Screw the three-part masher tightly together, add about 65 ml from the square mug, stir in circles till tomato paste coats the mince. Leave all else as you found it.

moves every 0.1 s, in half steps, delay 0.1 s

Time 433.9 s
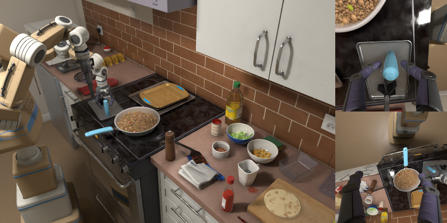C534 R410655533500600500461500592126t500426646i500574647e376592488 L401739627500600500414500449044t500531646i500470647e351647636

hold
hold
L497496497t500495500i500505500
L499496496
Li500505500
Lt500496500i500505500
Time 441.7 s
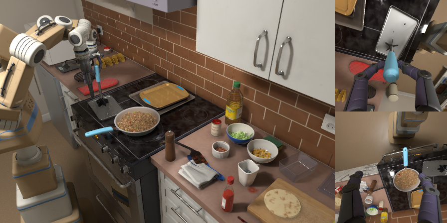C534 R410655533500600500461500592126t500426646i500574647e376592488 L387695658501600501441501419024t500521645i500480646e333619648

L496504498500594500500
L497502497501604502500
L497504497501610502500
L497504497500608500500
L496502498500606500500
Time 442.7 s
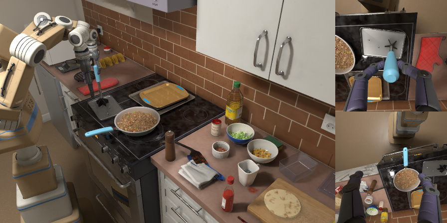C534 R410655533500600500461500592126t500426646i500574647e376592488 L388695658501600500446501584024t500521645i500480646e331613644

L496504498501606502500
L496502498501608502500
L496504498501608502500
L496504498500608500500
L496504498500610500500
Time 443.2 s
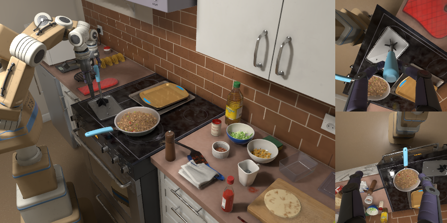C534 R410655533500600500461500592126t500426646i500574647e376592488 L388695658500600500542500591024t500521645i500480646e332613644

L496504498501608502500
L496504498501608502500
L496502498500606500500
L496504498500608500500
L497504500500608500500
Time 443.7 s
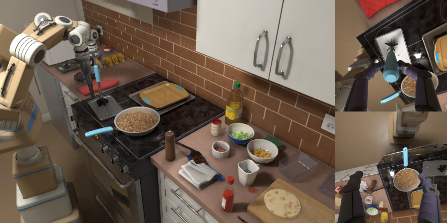C534 R410655533500600500461500592126t500426646i500574647e376592488 L387695658499600500599501513024t500521645i500480646e332613643

L496504498500610500500
L496504498500608500500
L497504500500606500500
L499502498500606500500
L497502497500606500500
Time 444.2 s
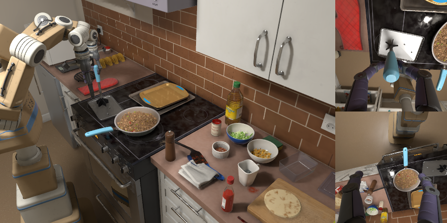C534 R410655533500600500461500592126t500426646i500574647e376592488 L387695658500600500562500422024t500521645i500480646e332613643

L496504498500608500500
L496504498500608500500
L496504498500592500500
L497504497500548500500
hold
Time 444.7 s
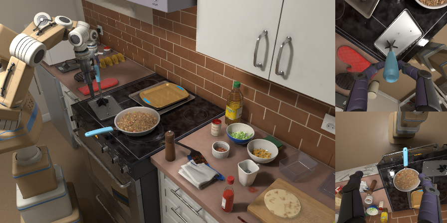C534 R410655533500600500461500592126t500426646i500574647e376592488 L387695658500600501478501402024t500521645i500480646e332613644

hold
L497498497500500500500
hold
hold
hold
L497496497
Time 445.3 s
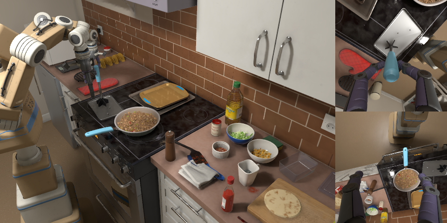C534 R410655533500600500461500592126t500426646i500574647e376592488 L388695658500600501475501403024t500521645i500480646e331612644

hold
hold
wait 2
L496502498t500493498i500510497
L496504498500498500500t500499500i500501500
L496504498500488500500t500502500i500498500
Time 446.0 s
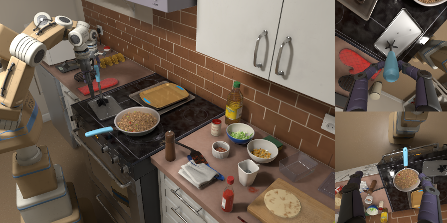C534 R410654533500600500461500592126t500426646i500574647e376592488 L388695658500600501476501403025t500521645i500480646e331612644

L496504498500474500500t500504500i500497500
L499500498500452500500t500508500i500492500
L497496497500428500500i500492500
L497494497500408500500i500494500
L496494498500392500500i500498500
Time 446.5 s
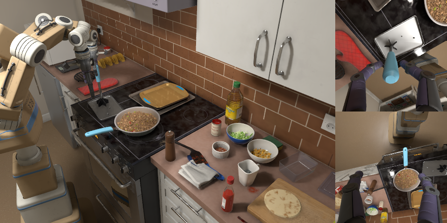C534 R410655533500600500461500592126t500426646i500574647e376592488 L387696658500600501521501402041t500529646i500471646e332614645

L497494497500388500500
L497494497500386500500
L496496495500386500500e511512498
L497496497500384500500e508504493
L496496498500386500500e509502492
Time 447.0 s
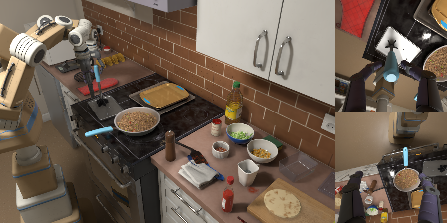C534 R410655533500600500461500592126t500426646i500574647e376592488 L388695658500600500596500472043t500530646i500470646e334618647

L497496497500386500500e508504493
L496496495500384500500e506504495
L496498495500386500500e506502495
L497498497500384500500
L497498497500386500500e506504498
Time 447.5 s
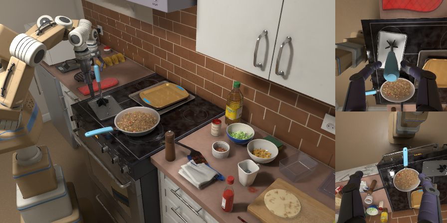C534 R410654533500600500461500592126t500426646i500574647e376592488 L387695658500600500569501572043t500530646i500470646e333618646

L496498498500386500500
L496496498500386500500e505502496
L496498498500384500500e503500495
L496498495500386500500e505500496
L496498495500382500500e504504499
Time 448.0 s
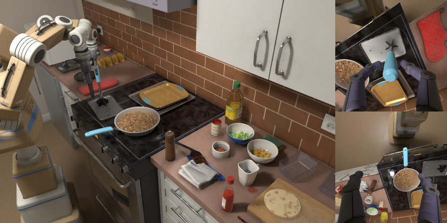C534 R410654533500600500461500592126t500426646i500574647e376592488 L387695658500600500468500595043t500530646i500470646e333618647

L497498497500386500500e506504498
L497498497500384500500e505504496
L497498497500384500500e505504496
L496498498500384500500e503504497
L496496498500386500500e502502496
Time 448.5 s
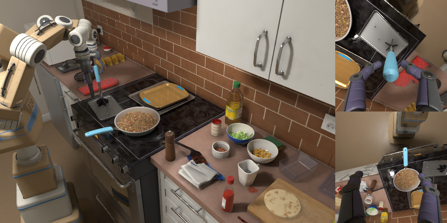C534 R410655533500600500461500592126t500426646i500574647e376592488 L387695658500600500401500515043t500530646i500470646e333618647

L497496497500384500500
L497498497502386499500e506506498
L497500497502388499500
L497498497500392500500
L496498495499434498500
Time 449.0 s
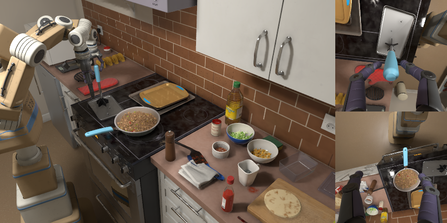C534 R410654533500600500461500592126t500426646i500574647e376592488 L387695658500600501441501420043t500530646i500470646e333619648

hold
L497496497500496500500
L497496497
hold
hold
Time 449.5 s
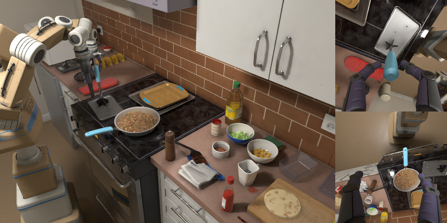C534 R410655533500600500461500592126t500426646i500574647e376592488 L388694658500600500458500409043t500530646i500470646e334621648

hold
hold
L496498495
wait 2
Lt500496500i500505500
hold
Lt500496500i500505500
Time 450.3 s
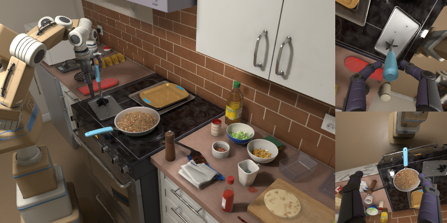C534 R410655533500600500461500592126t500426646i500574647e376592488 L387695658500600500458500409039t500528646i500473646e334621648

Lt500496500i500505500
Lt500496500i500505500
Lt500496500i500505500
Lt500496500i500505500
L497500497t500501501i500501500
L497502497t500496499i500508497
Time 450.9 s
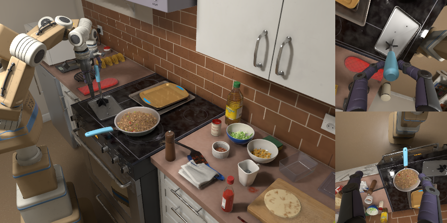C534 R410655533500600500461500592126t500426646i500574647e376592488 L388695658500600500458500409027t500522646i500479647e334621648

L496504495t500491497i500515494
Lt500487495i500519493
L497502497
L497502497
hold
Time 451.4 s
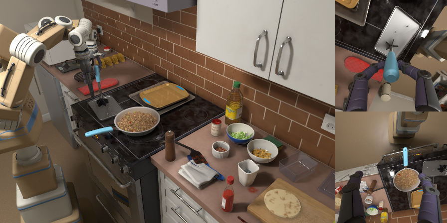C534 R410655533500600500461500592126t500426646i500574647e376592488 L388695658500600500458501409024t500521645i500480646e334621649

L496504495
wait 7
L496504498
hold
L497504497500504500500
L497502497500514500500
L497504497500528500500
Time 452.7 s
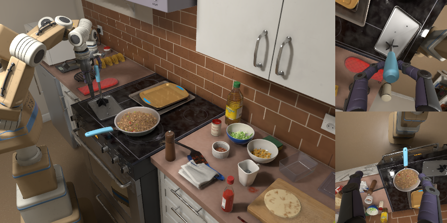C534 R410655533500600500461500592126t500426646i500574647e376592488 L388695658501600501456501410024t500521645i500480646e334621649

L497504497500552500500
L495502497500572500500
L496504495500590500500
L496504498501602502500
L496504498501608502500
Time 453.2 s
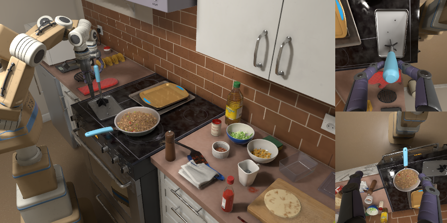C534 R410655533500600500461500592126t500426646i500574647e376592488 L388695658501600500412501453024t500521645i500480646e333619648

L497504497498608501500
L497502497498608501500
L496504498500608500500
L495504497500608500500
L496504495500608500500
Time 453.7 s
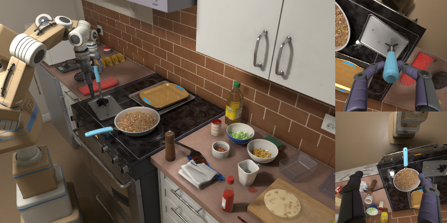C534 R410655533500600500461500592126t500426646i500574647e376592488 L388695658501600499414501550024t500521645i500480646e332616646

L497504497501608502500
L496502498501608502500
L496502498500610500500
L497504497500610500500
L496504498500606500500
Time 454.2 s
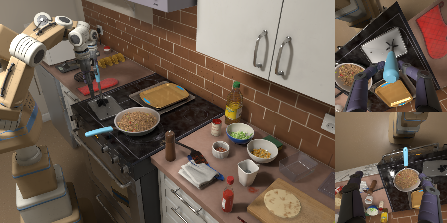C534 R410655533500600500461500592126t500426646i500574647e376592488 L388695658500600499497501600024t500521645i500480646e332613644

L496502498500608500500
L497504497500608500500
L497504497501610502500
L496504498501608502500
L496504498500610500500
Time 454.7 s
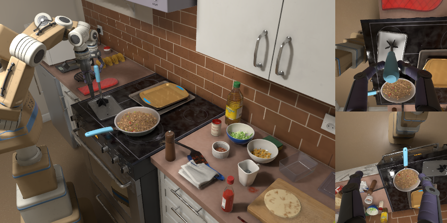C534 R410655533500600500461500592126t500426646i500574647e376592488 L388696658499600500583501556024t500521645i500480646e332613643

L497504497500610500500
L497502497500606500500
L496504498500608500500
L496504498500608500500
L497504497500608500500
